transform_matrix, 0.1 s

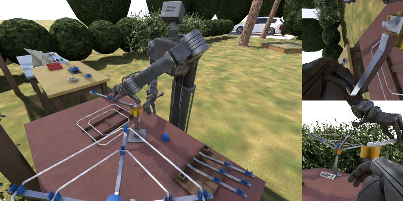R 352 230 117, 18 77 -61, 80 25 55, 40, tips 12 13 104, 20 65 105, 5 65 105, -8 34 56, -17 33 50. L 569 194 266, 61 -38 -69, 51 86 -2, 8, tips 13 -27 105, 20 -48 106, 5 -48 105, -9 -36 48, -18 -35 43. Base. Camera 719 836 641, -44 -74 -52, -86 50 1
right matrix: -0.579 0.796 0.177 0.352 0.581 0.250 0.774 0.230 0.572 0.552 -0.607 0.117; gripper: 0.040; thumb: 0.012 0.013 0.104; index: 0.020 0.065 0.105; middle: 0.005 0.065 0.105; ring: -0.008 0.034 0.056; little: -0.017 0.033 0.050
left matrix: -0.604 0.510 0.612 0.569 0.342 0.860 -0.378 0.194 -0.719 -0.019 -0.694 0.266; gripper: 0.008; thumb: 0.013 -0.027 0.105; index: 0.020 -0.048 0.106; middle: 0.005 -0.048 0.105; ring: -0.009 -0.036 0.048; little: -0.018 -0.035 0.043
base: 0.000 0.000 0.000

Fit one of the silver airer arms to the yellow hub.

right matrix: -0.579 0.796 0.177 0.352 0.581 0.251 0.774 0.230 0.572 0.551 -0.608 0.117; thumb: 0.013 0.012 0.105; middle: 0.005 0.066 0.105; little: -0.018 0.033 0.049
left matrix: -0.602 0.511 0.614 0.570 0.344 0.860 -0.378 0.193 -0.721 -0.017 -0.693 0.256; gripper: 0.000; thumb: 0.014 -0.036 0.102; index: 0.019 -0.042 0.104; middle: 0.005 -0.045 0.104
